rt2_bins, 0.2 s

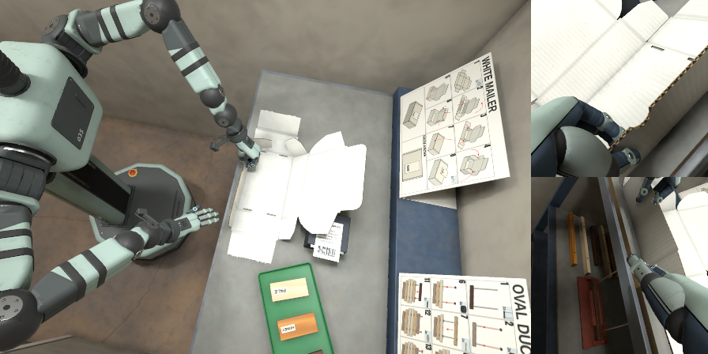R 406 -219 833, -2 -1 -100, 83 56 -3, 25, tips 47 87 63, 22 120 81, 4 129 86, -15 122 81. L 566 -1 854, -15 -18 -97, -96 28 9, 0, tips 14 -33 103, 17 -43 102, 6 -44 104, -10 -42 101. Base. Camera 600 -412 1744, 3 38 -92, 100 4 5

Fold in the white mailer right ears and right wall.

0 154 121 133 134 134 144 176 128 128 128 128 128 128 128 128 128 128 128 128 128 128 128 128 128 128 255 128 128 128 128 128 128 128 128 128 128 128 128 128 128 128
